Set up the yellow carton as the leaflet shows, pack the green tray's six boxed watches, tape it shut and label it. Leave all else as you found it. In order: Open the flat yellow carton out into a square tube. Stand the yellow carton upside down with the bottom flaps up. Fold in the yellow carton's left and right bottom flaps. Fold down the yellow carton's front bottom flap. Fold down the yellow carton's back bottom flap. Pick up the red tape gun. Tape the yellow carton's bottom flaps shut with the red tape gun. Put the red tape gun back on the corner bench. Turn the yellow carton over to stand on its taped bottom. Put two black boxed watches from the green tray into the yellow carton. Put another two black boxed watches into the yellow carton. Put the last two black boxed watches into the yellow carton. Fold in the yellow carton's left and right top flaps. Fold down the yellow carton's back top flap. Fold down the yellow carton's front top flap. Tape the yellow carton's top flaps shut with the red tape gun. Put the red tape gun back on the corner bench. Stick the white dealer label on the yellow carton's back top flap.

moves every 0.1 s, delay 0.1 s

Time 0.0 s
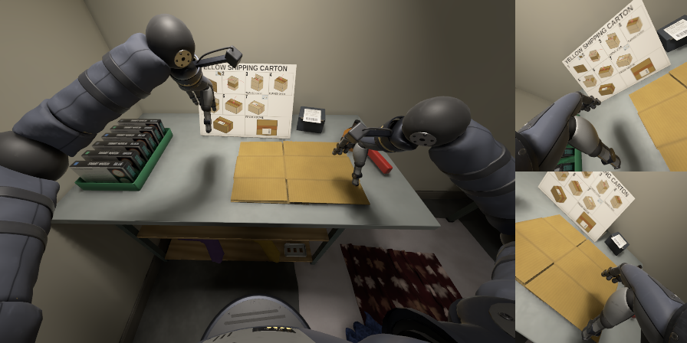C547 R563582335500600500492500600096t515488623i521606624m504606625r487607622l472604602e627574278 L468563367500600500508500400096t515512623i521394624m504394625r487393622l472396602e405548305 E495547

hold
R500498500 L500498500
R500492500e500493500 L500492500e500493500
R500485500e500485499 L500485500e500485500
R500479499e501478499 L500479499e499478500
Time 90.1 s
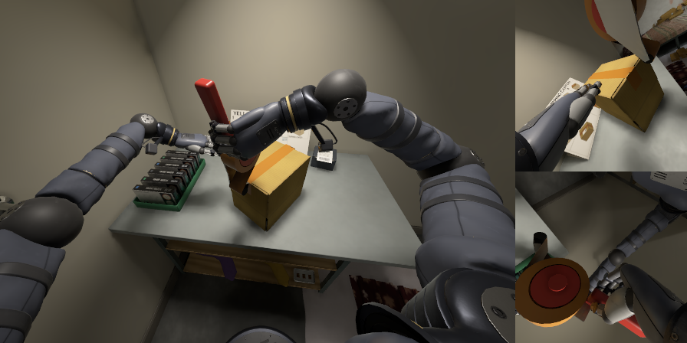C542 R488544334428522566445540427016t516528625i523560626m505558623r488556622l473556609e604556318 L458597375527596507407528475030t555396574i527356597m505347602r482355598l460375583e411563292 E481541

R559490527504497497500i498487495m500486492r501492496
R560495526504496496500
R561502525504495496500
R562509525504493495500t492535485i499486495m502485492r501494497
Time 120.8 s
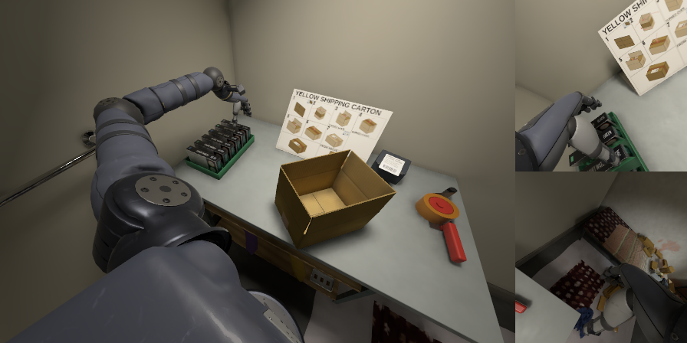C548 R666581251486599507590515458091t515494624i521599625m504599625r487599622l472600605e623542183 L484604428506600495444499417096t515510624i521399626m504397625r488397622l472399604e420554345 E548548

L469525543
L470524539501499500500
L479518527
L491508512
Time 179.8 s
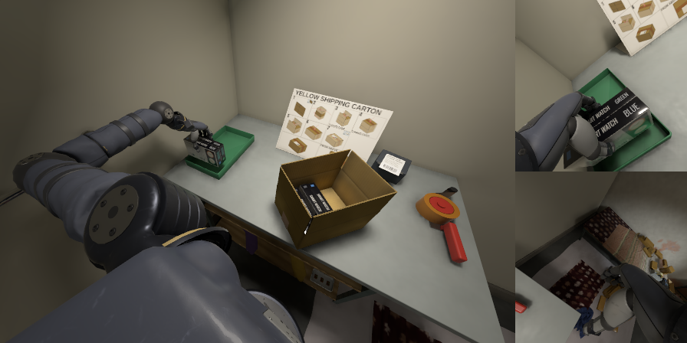C548 R666581251486599507590515458091t515494624i521599625m504599625r487599622l472600605e623542183 L444618401506600496445500417054t514491624i521422626m504423626r487425622l472426609e394567311 E548548

L539469487498508499500
L545471485498510499500l500501500
L545471484498510498500i500509499
L544471483498509498500e508496516
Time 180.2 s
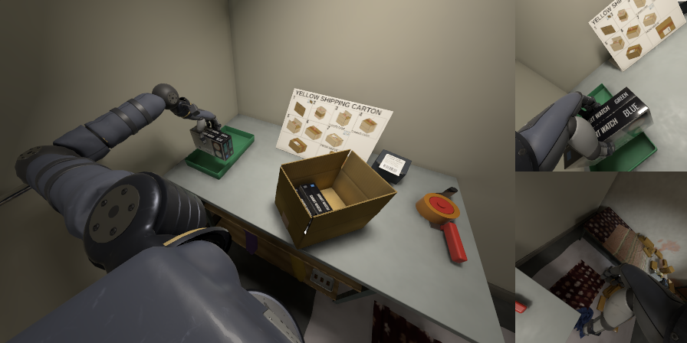C548 R666581251486599507590515458091t515494624i521599625m504599625r487599622l472600605e623542183 L457604397506600494437499422054t514491624i521422625m504423626r487425622l472426609e395564315 E548548

L544471482498509498500r500504499e510497518
L544472482498510498500
L544472481498510498500
L544473480498509498500
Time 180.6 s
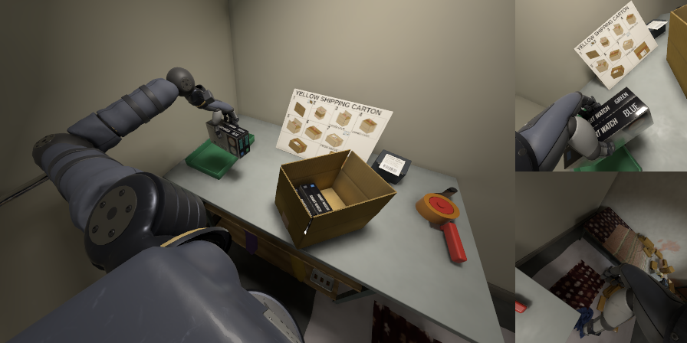C548 R666581251486599507590515458091t515494624i521599625m504599625r487599622l472600605e623542183 L476593389508599490427499432054t514491624i521422625m504423626r487425622l472426609e399562323 E548548

L544474480498509498500
L543475479498510498500t500477497
L544476478498510498500
L545478477498509498500
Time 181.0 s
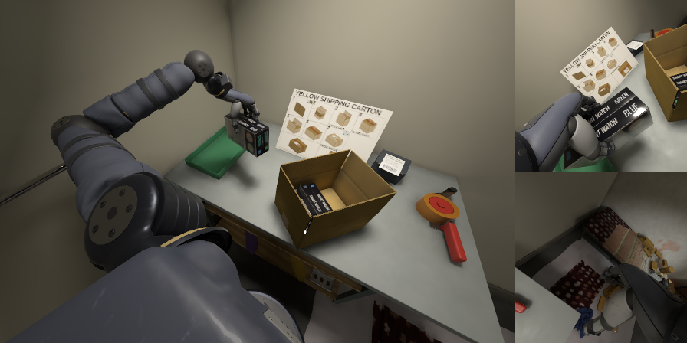C548 R666581251486599507590515458091t515494624i521599625m504599625r487599622l472600605e623542183 L495582380509599487418499443054t514491624i521422625m504423626r487425622l472426609e406556332 E548548

L545479476498508498500
L545480476499508498500
L546482475499508499500
L546484475499508499500
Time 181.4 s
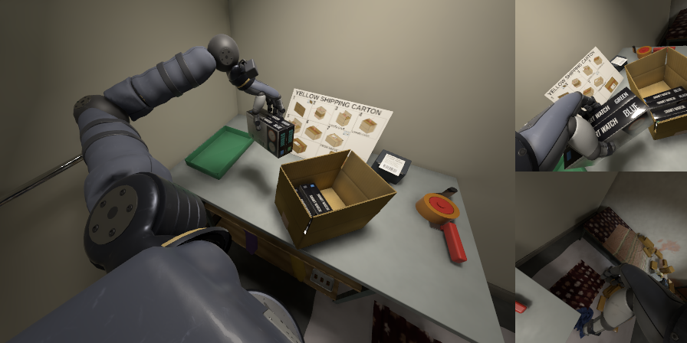C548 R666581251486599507590515458091t515494624i521599625m504599625r487599622l472600605e623542183 L514573370509598483411500454054t515491624i521422625m504423626r487425622l472426609e416550342 E548548

L546486474499507498500
L547488474500507498500e533480517
L547490474500507499500
L547490474500506499500
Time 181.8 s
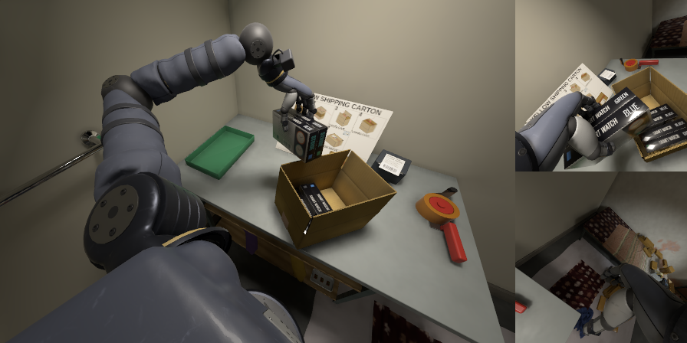C548 R666581251486599507590515458091t515494624i521599625m504599625r487599622l472600605e623542183 L534568359508598481407501464054t515491624i521422625m504423626r487425622l472426609e430542350 E548548

L547492474499506500500m501509497
L547493474500506500500
L548494474500505499500e546482507
L548496473500505499500m501509498e547482504
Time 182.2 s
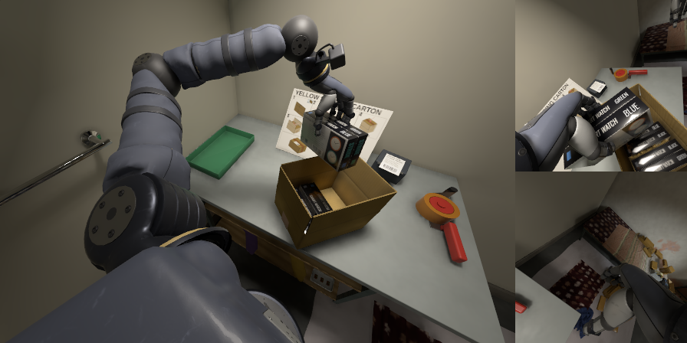C548 R666580251486599507590515458091t515494624i521599625m504599625r487599622l472600605e623542183 L553564347506598480404501473054t515491624i521422625m504423625r487425622l472426609e448534356 E548548

L540497477500504500500
L522498487
hold
L498498501500500499500
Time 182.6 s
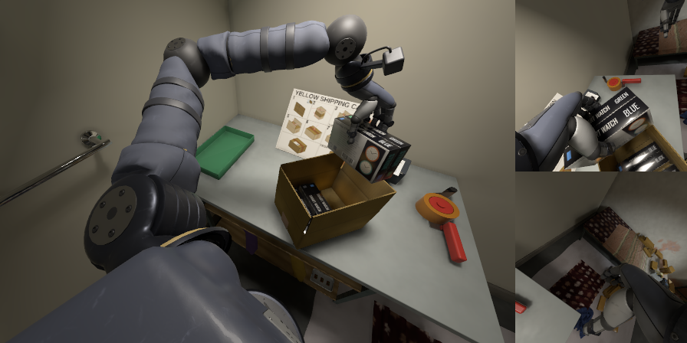C548 R666581251486599507590515458091t515494624i521599625m504599625r487599622l472600605e623542183 L569564338505598480402500479054t515491624i521422625m504423625r487425622l472426609e464529357 E548548

hold
L499499500
hold
hold
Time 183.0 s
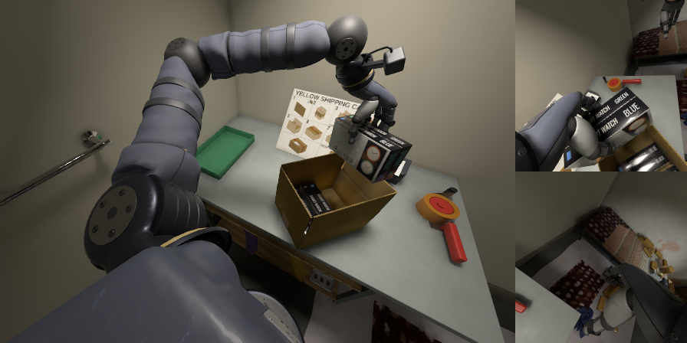C548 R666581251486599507590515458091t515494624i521599625m504599625r487599622l472600605e623542183 L569563338506598480402501479054t515491624i521422625m504423625r487425622l472426609e465529357 E548548

hold
hold
hold
hold
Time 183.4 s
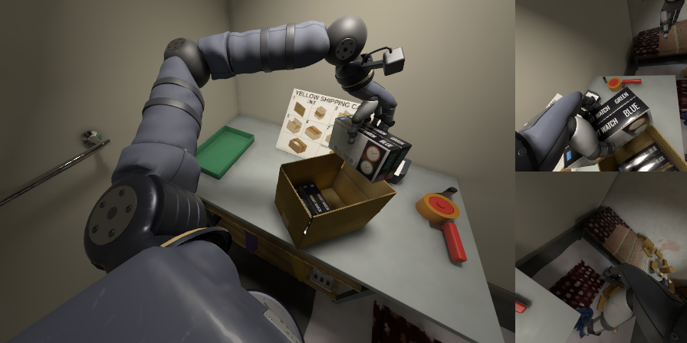C548 R666581251486599507590515458091t515494624i521599625m504599625r487599622l472600605e623542183 L569564339506598480402501479054t515491624i521422625m504423625r487425622l472426609e464529357 E548548

Lt500477497
Lm500509498
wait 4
Ll501501500
hold
hold
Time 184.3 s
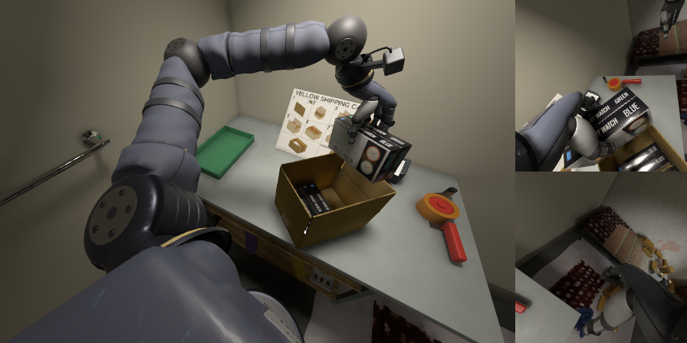C548 R666581251486599507590515458091t515494624i521599625m504599625r487599622l472600605e623542183 L569564339506598480402501479054t515491624i521422625m504423625r487425622l473426609e464529357 E548548

Ll500501500
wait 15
L501509496499501499500
L503519493498502499500
L502526494498502499500
L501525498
